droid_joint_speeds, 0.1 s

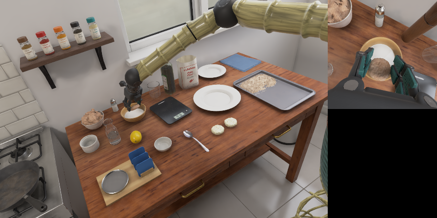R joints 94 23 55 66 78 50 -105, 1027 -208 965, 44 -16 -88, -36 -93 -1, 55. Torso joints 826. Base. Camera 292 495 1632, 48 -64 -60, -85 -49 -16

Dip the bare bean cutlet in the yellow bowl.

[-0.03, -0.08, -0.23, 0.01, -0.72, -0.27, 0.66, 0.51, 0.000, 0.000, 0.000, 0.00]
